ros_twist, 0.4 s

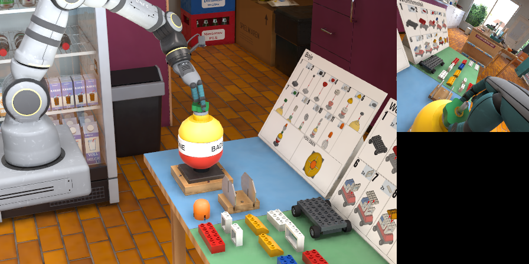R 484 -17 221, 26 -3 -97, -12 -99 0, 22, tips 8 15 104, 14 62 105, 6 38 53. Base. Camera -53 -1454 805, 32 86 -40, 94 -35 -1

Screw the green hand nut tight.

twist: {linear: {x: 0.004, y: -0.001, z: 0.002}, angular: {x: 0.00, y: 0.00, z: 0.02}}
gripper: {position: 0.007}
thumb: {thumb_x: 0.003, thumb_y: 0.000, thumb_z: 0.000}
index: {index_x: 0.000, index_y: 0.000, index_z: 0.000}
middle: {middle_x: 0.000, middle_y: 0.000, middle_z: 0.000}
cmd_vel: {linear: {x: 0.000, y: 0.000}, angular: {z: 0.000}}
